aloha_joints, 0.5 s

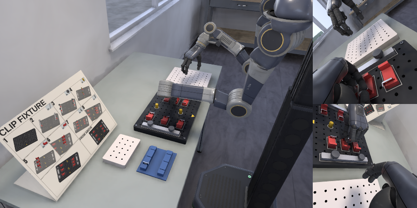R joints 16 6 3 106 35 -97 -62, 408 -204 98, 0 0 -100, 62 79 0, 80, tips 15 -1 124, 24 94 125, 6 94 125, -10 40 66, -21 39 59. L joints -29 17 32 72 43 -85 -90, 440 12 17, 2 -26 -97, -9 96 -26, 0, tips 17 -37 105, 19 -52 108, 7 -44 69, -10 -41 61, -22 -40 55. Torso joints 725. Base. Camera 196 962 709, 28 -76 -59, -94 -35 1
[-0.506, 0.300, 0.561, 1.264, 0.754, -1.489, -1.565, 0.00, 0.017, -0.037, 0.105, 0.019, -0.052, 0.108, 0.007, -0.044, 0.069, -0.010, -0.041, 0.061, -0.022, -0.040, 0.055, 0.279, 0.111, 0.058, 1.844, 0.608, -1.694, -1.085, 0.83, 0.015, -0.001, 0.124, 0.024, 0.094, 0.125, 0.006, 0.094, 0.125, -0.010, 0.040, 0.066, -0.021, 0.039, 0.059, 0.725, 0.000, 0.000, 0.000]

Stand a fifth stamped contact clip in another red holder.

[-0.504, 0.298, 0.561, 1.254, 0.756, -1.482, -1.575, 0.00, 0.017, -0.039, 0.105, 0.019, -0.051, 0.107, 0.007, -0.044, 0.070, -0.011, -0.041, 0.061, -0.021, -0.040, 0.056, 0.279, 0.111, 0.058, 1.844, 0.607, -1.693, -1.085, 0.83, 0.015, -0.001, 0.124, 0.024, 0.094, 0.125, 0.006, 0.094, 0.125, -0.010, 0.040, 0.065, -0.021, 0.039, 0.059, 0.725, 0.000, 0.000, 0.000]
